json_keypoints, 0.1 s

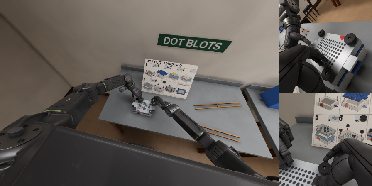R 492 -3 76, -1 71 -71, 100 1 0, 22, tips 12 15 105, 13 64 105, 5 37 62, -8 34 53, -18 32 48. L 495 121 72, 0 -4 -100, 35 93 -4, 66, tips 13 0 104, 20 -79 105, 5 -78 105, -8 -34 56, -18 -33 50. Base. Camera 117 17 748, 54 12 -83, 22 -98 0
{"right": {"points": [493.1, -88.0, 160.3, 471.1, -3.3, 75.5, 513.5, -2.8, 75.7], "thumb": [12.2, 15.1, 104.8], "index": [12.6, 63.7, 105.3], "middle": [5.4, 36.5, 61.6], "ring": [-8.3, 33.8, 53.1], "little": [-17.9, 32.4, 48.2]}, "left": {"points": [494.9, 126.4, 191.5, 509.8, 161.4, 69.8, 479.2, 81.0, 73.4], "thumb": [12.7, 0.3, 104.5], "index": [19.5, -79.0, 105.2], "middle": [5.3, -77.7, 105.1], "ring": [-8.2, -33.8, 55.6], "little": [-17.9, -32.7, 49.8]}, "base": [0.0, 0.0, 0.000]}

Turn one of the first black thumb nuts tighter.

{"right": {"points": [510.2, -90.6, 159.0, 474.5, -10.7, 74.3, 516.1, -3.5, 74.0], "thumb": [12.2, 15.4, 104.9], "index": [12.8, 63.7, 105.5], "middle": [5.6, 36.4, 62.0], "ring": [-8.4, 33.8, 53.8], "little": [-17.1, 32.3, 48.9]}, "left": {"points": [493.3, 121.6, 175.9, 509.0, 164.8, 56.0, 476.7, 79.5, 55.8], "middle": [4.3, -87.7, 108.1], "ring": [-8.2, -33.9, 54.9], "little": [-17.5, -33.0, 49.0]}, "base": [0.0, -0.1, 0.000]}
